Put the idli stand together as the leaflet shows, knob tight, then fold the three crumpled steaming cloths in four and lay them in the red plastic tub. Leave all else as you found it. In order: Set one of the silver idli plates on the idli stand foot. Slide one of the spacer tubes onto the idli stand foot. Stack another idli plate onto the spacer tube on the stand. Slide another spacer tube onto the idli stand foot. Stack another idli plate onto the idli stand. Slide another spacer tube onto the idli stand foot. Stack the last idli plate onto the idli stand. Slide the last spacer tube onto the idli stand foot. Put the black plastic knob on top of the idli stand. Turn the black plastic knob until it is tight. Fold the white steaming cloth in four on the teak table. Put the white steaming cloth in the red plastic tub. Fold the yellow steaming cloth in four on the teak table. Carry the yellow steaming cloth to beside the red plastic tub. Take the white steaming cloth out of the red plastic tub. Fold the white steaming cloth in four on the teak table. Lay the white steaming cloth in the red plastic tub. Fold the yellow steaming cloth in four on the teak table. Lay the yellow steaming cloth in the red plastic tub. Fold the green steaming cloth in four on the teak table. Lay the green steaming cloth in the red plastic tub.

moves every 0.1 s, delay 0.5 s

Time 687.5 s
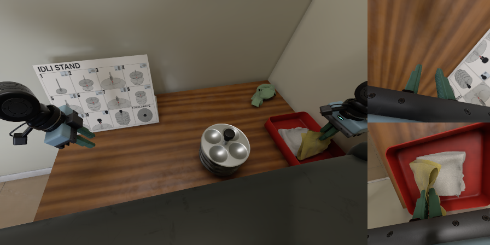C552 R629616323501600492480508598005e647542254 L424606310524597509464500593029e368527247

R497513513496500499500
R498514512496500499500
R498514510496500499500
R499514508497500499500e490501519
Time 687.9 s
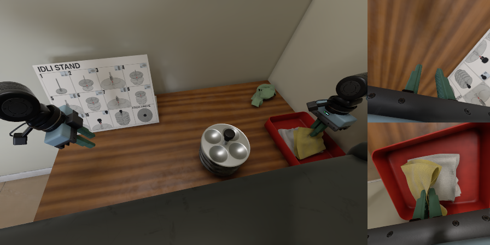C552 R628621329503599485480515597005e644542266 L424606310524597509464500593029e368527247

R499513507497500499500
R499509505
R499508503
R500504501500500500500
